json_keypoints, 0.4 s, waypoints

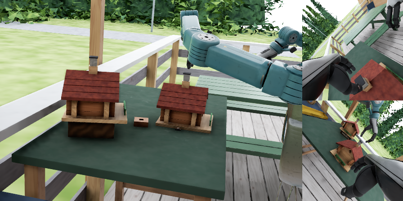R 450 -170 223, 1 0 -100, 70 71 0, 61, tips 15 9 125, 21 85 126, 4 84 125. L 639 75 262, 1 0 -100, -60 80 0, 45, tips 15 -17 125, 21 -78 126, 4 -77 126. Base. Camera -364 1197 497, 71 -65 -27, -65 -75 8
{"right": {"points": [449.0, -169.3, 342.7, 421.2, -198.3, 222.7, 477.9, -141.0, 222.8], "thumb": [15.1, 9.0, 124.6], "index": [21.3, 84.6, 125.6], "middle": [4.4, 84.5, 125.1]}, "left": {"points": [637.5, 75.0, 381.6, 619.4, 101.2, 261.4, 658.1, 49.1, 261.7], "thumb": [14.6, -17.4, 124.8], "index": [21.5, -77.5, 125.9], "middle": [3.6, -77.1, 125.8]}, "base": [0.0, 0.0, 0.000]}

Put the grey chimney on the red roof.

{"right": {"points": [448.9, -169.3, 342.7, 421.0, -198.5, 222.7, 478.0, -140.8, 222.8], "thumb": [15.2, 9.1, 124.6], "index": [21.2, 84.5, 125.8], "middle": [4.4, 84.5, 125.0]}, "left": {"points": [577.8, 32.2, 418.6, 550.7, 70.6, 298.5, 607.1, -5.6, 298.8], "thumb": [15.1, -2.3, 124.3], "index": [21.5, -91.8, 125.9], "middle": [3.6, -91.6, 125.8]}, "base": [0.1, 0.2, 0.000]}
